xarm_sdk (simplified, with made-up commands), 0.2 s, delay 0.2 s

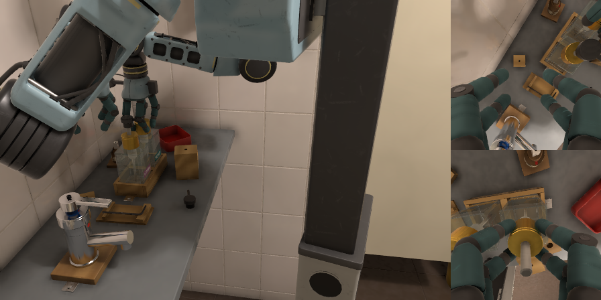R 424 -140 963, -1 0 -100, 9 -100 0, 22, tips 19 -19 130, 19 19 131, -19 15 130, -19 -16 129. L 427 41 1048, 30 -16 -94, -68 -73 -9, 39, tips 19 28 131, 19 -28 131, -19 -28 131, -19 28 131. Base. Camera -150 623 1376, 36 -81 -47, -92 -39 -2
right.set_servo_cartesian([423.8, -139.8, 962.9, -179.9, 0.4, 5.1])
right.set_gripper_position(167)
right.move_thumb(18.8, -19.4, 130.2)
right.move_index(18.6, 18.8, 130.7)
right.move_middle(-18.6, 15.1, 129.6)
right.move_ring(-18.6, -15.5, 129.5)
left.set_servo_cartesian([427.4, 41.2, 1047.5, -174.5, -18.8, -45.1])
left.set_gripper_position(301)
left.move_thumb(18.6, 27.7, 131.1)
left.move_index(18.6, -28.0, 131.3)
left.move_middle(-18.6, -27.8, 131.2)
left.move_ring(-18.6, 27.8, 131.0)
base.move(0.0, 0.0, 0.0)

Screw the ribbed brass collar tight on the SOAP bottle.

right.set_servo_cartesian([423.6, -139.3, 963.4, -179.9, 0.5, -11.6])
right.set_gripper_position(53)
right.move_thumb(18.7, -10.4, 127.0)
right.move_index(18.6, 3.5, 124.6)
right.move_middle(-18.6, 6.6, 125.9)
right.move_ring(-18.6, -6.3, 126.3)
left.set_servo_cartesian([427.2, 41.5, 1047.6, -174.5, -18.9, -45.1])
left.set_gripper_position(303)
left.move_thumb(18.6, 27.8, 131.1)
left.move_index(18.6, -28.2, 131.2)
left.move_middle(-18.6, -28.1, 131.4)
left.move_ring(-18.6, 28.0, 131.0)
base.move(-0.1, 0.0, 0.0)
